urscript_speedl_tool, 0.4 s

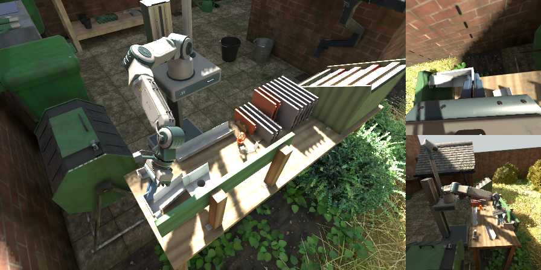R -181 706 340, -37 78 -50, -57 23 79, 3. Base. Camera 965, 1 75 66, 100 -1 0

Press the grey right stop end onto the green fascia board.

speedl(in_tool([-0.024, 0.006, 0.033, 0.00, 0.00, 0.00]), a=5)
rq_move(255)
set_base([0.000, 0.000, 0.000])
